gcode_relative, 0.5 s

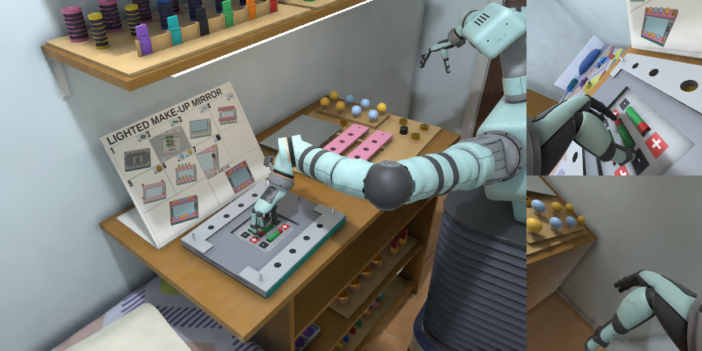R 468 -425 135, 0 0 -100, 100 -8 0, 81, tips 13 -10 103, 18 89 104, 3 90 105. L 523 537 23, -1 0 -100, -5 -100 0, 36, tips 13 -5 105, 13 -70 106, 6 -38 53. Base. Camera -19 1193 754, 53 -64 -56, -79 -61 -5

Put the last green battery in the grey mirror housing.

T2 G91 G1 X0.3 Y-0.3 Z14.4 A0.0 B0.0 C0.0 S42.8
T2 M100 (thumb) 0.0 -2.4 0.0
T2 M100 (index) -1.1 -2.0 -0.6
T2 M100 (middle) 0.0 0.9 5.1
